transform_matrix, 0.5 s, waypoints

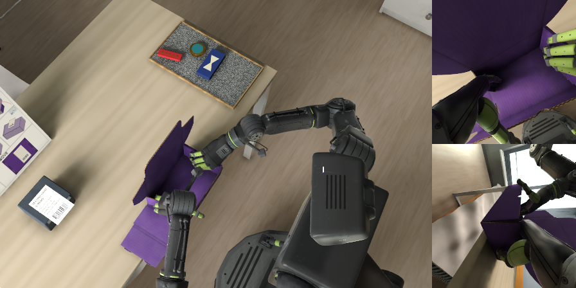R 449 -150 810, 68 6 -73, 0 100 9, 6, tips 17 37 123, 21 58 125, 4 59 124, -13 59 121, -28 60 109. L 415 24 816, -36 -14 -92, -93 4 36, 96, tips 15 26 115, 21 -120 117, 5 -118 116, -16 -111 116, -29 -116 93. Base. Camera 159 422 2306, 16 -39 -91, -89 -46 4
right matrix: -0.729 0.005 0.685 0.449 0.065 0.996 0.062 -0.150 -0.682 0.089 -0.726 0.810; gripper: 0.006; thumb: 0.017 0.037 0.123; index: 0.021 0.058 0.125; middle: 0.004 0.059 0.124; ring: -0.013 0.059 0.121; little: -0.028 0.060 0.109
left matrix: 0.015 -0.933 -0.359 0.415 -0.990 0.037 -0.138 0.024 0.142 0.357 -0.923 0.816; gripper: 0.096; thumb: 0.015 0.026 0.115; index: 0.021 -0.120 0.117; middle: 0.005 -0.118 0.116; ring: -0.016 -0.111 0.116; little: -0.029 -0.116 0.093
base: 0.000 0.000 0.000

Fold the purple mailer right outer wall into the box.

right matrix: -0.702 0.004 0.713 0.449 0.065 0.996 0.058 -0.150 -0.710 0.087 -0.699 0.796; gripper: 0.000; thumb: 0.015 0.043 0.122; index: 0.021 0.054 0.124; middle: 0.004 0.058 0.123; ring: -0.013 0.058 0.121; little: -0.027 0.061 0.109
left matrix: 0.018 -0.918 -0.395 0.414 -0.987 0.046 -0.151 0.025 0.157 0.393 -0.906 0.807; thumb: 0.015 0.025 0.114; index: 0.021 -0.119 0.116; middle: 0.003 -0.127 0.114; ring: -0.009 -0.132 0.106; little: -0.028 -0.117 0.093
